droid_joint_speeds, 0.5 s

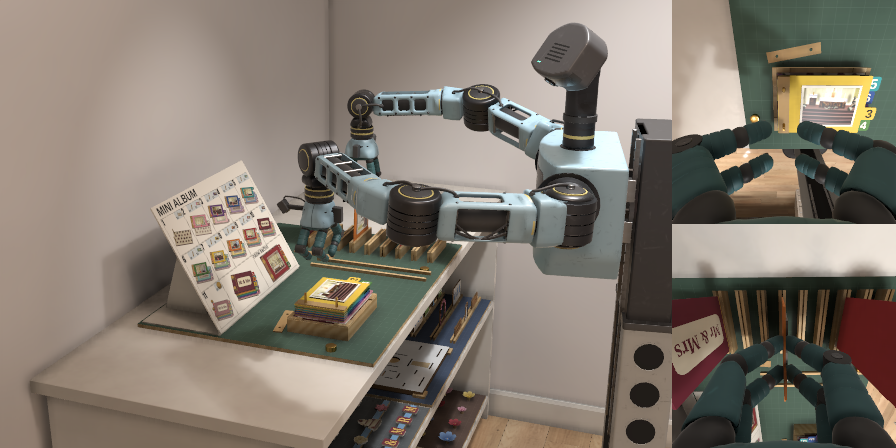R joints 111 47 -122 51 -69 87 8, 573 -449 989, 0 0 -100, -99 15 0, 0, tips 19 -5 131, 19 6 131, -19 6 131, -19 -5 130. L joints 92 23 -84 72 -90 97 -50, 555 107 989, 0 0 -100, -16 -99 0, 21, tips 19 19 109, 19 -18 109, -19 -18 109, -19 19 109. Torso joints 670. Base. Camera 139 1849 1669, 20 -93 -32, -98 -21 0

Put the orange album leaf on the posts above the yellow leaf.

[0.09, -0.14, 0.07, -0.14, 0.06, 0.22, 0.07, 1.00, 0.000, -0.002, 0.002, 0.000, 0.000, 0.000, 0.000, 0.000, 0.000, 0.000, 0.000, 0.000, 0.00, 0.00, 0.00, 0.00, 0.00, 0.00, 0.00, 0.81, 0.000, 0.000, 0.000, 0.000, 0.000, 0.000, 0.000, 0.000, 0.000, 0.000, 0.000, 0.000, 0.000, 0.000, 0.000, 0.000]
